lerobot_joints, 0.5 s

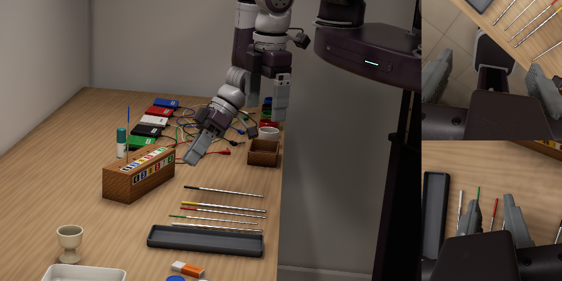R joints -12 45 55 77 1 -37 31, 505 -94 909, 63 13 -77, -22 -92 -33, 30. L joints -11 28 20 100 0 32 11, 445 113 1085, 0 0 -100, 0 -100 0, 94. Torso joints 876. Camera 1167 1272 1467, -44 -84 -32, -89 44 6
{"right_j1.pos": -12.4, "right_j2.pos": 44.6, "right_j3.pos": 55.3, "right_j4.pos": 77.0, "right_j5.pos": 1.1, "right_j6.pos": -36.7, "right_j7.pos": 30.7, "right_grip.pos": 31, "left_j1.pos": -11.3, "left_j2.pos": 28.4, "left_j3.pos": 19.6, "left_j4.pos": 99.6, "left_j5.pos": -0.1, "left_j6.pos": 32.4, "left_j7.pos": 11.3, "left_grip.pos": 100, "t1.pos": 875.7}

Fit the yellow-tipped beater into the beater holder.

{"right_j1.pos": -16.9, "right_j2.pos": 49.2, "right_j3.pos": 47.0, "right_j4.pos": 74.1, "right_j5.pos": 0.1, "right_j6.pos": -10.2, "right_j7.pos": 43.2, "right_grip.pos": 31, "left_j1.pos": -11.2, "left_j2.pos": 28.4, "left_j3.pos": 19.6, "left_j4.pos": 99.6, "left_j5.pos": -0.1, "left_j6.pos": 32.4, "left_j7.pos": 11.3, "left_grip.pos": 100, "t1.pos": 875.7}
